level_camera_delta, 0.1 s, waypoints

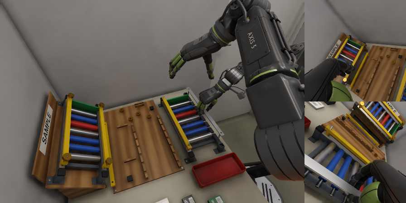R 235 676 610, -8 100 4, -96 -7 -28, 12, tips 15 33 124, 25 60 125, 7 60 125, -10 43 56, -22 42 51. L 108 322 452, 0 100 0, 95 0 -31, 96, tips 15 12 123, 21 -106 124, 4 -106 125, -13 -107 122, -28 -104 102. Base. Camera 782, -5 70 72, 100 6 0

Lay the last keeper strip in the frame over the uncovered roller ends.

R499503499500500500489t503524490i498488496m499488495r501500500l500500500 L500500500500500500500 B501501500
